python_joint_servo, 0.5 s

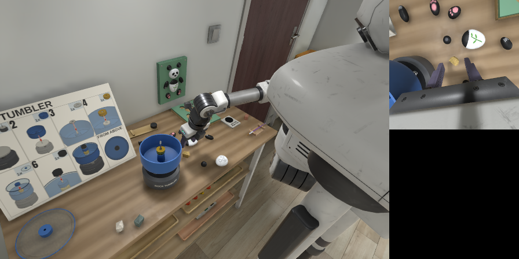R joints 54 95 -92 138 -104 79 71, 617 100 82, 29 8 -95, 25 -97 0, 48. Torso joints 593. Base. Camera 59 410 671, 66 -40 -63, -46 -89 8
arm.servo_j([0.945, 1.660, -1.598, 2.412, -1.821, 1.383, 1.248])
arm.gripper.move(0.048)
torso.move(0.593)
base.move(0.000, 0.000, 0.000)

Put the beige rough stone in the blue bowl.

arm.servo_j([0.936, 1.643, -1.651, 2.413, -1.878, 1.368, 1.255])
